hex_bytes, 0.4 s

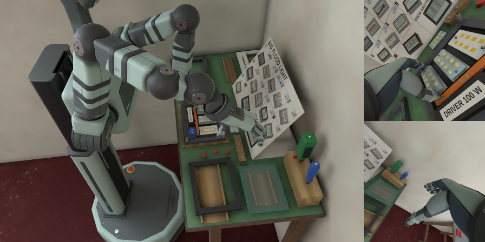R 93 646 477, 0 100 0, 100 0 -10, 81, tips 13 -10 103, 18 89 104, 3 90 105, -11 90 102. L 21 1047 937, -3 100 4, -100 -2 -9, 67, tips 12 1 104, 20 -78 105, 5 -78 106, -8 -35 50. Base. Camera 1869, -6 77 64, 100 8 0

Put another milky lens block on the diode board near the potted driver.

8048017FF8008008000008008008008008008008008008008008008008048038198008008005BC800800800800800800800800800800800800800800800
